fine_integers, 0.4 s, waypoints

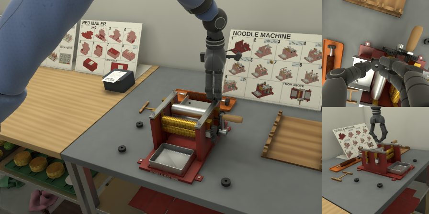R 474 -875 186, 1 0 -100, -93 36 -1, 16, tips 0 -20 175, 15 19 177, -15 19 177. Base. Camera -506 -666 760, 85 -1 -52, -7 -99 -11
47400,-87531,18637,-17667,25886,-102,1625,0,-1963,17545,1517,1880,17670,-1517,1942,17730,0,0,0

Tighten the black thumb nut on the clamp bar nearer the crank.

47153,-87653,18504,-5613,30843,-68,131,0,-193,16766,1517,712,17266,-1517,473,17221,1,-1,-2
